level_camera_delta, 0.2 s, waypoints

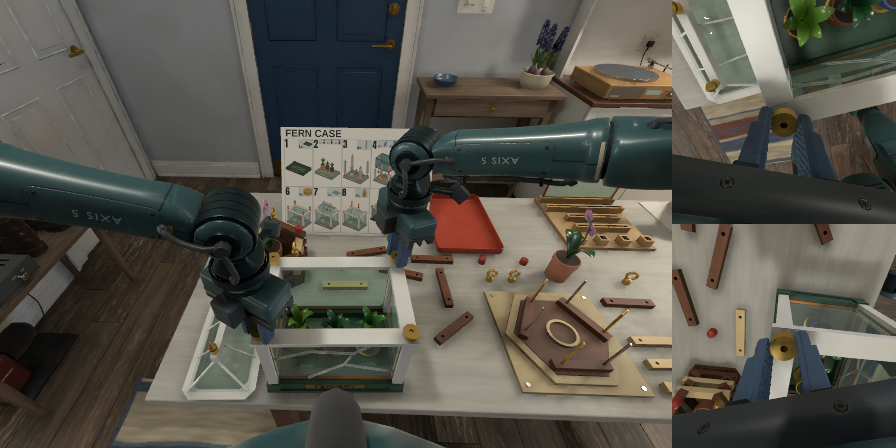R 113 426 389, 0 100 -1, 35 -1 -94, 24. L -116 426 239, -2 100 -2, 87 1 -49, 23. Base. Head 0 42. Camera 635, 0 67 74, 100 0 0

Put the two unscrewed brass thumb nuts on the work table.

R500498500500445500492 L500499500501445501492 B500500500 E500500
